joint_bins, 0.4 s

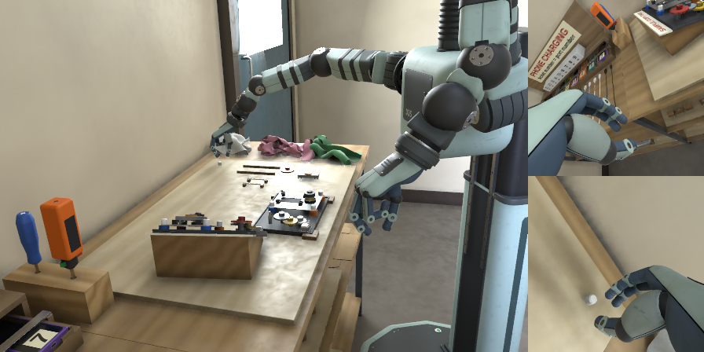R joints 99 61 56 59 34 -5 -67, 586 -538 48, 0 1 -100, 96 -27 0, 23, tips 12 22 104, 20 57 105, 5 57 105, -8 34 56. L joints 165 10 -55 133 -36 -5 -42, 367 399 201, -1 -1 -100, -100 0 1, 20, tips 12 -23 104, 20 -56 106, 5 -55 105, -8 -34 55. Torso joints 684. Base. Camera 595 1012 527, -9 -93 -35, -99 12 -6

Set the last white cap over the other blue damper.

125 122 129 127 127 132 134 72 128 128 128 128 128 128 128 128 128 128 128 128 128 128 128 128 128 128 128 64 128 128 128 128 128 128 128 128 128 128 128 128 128 128 128 128
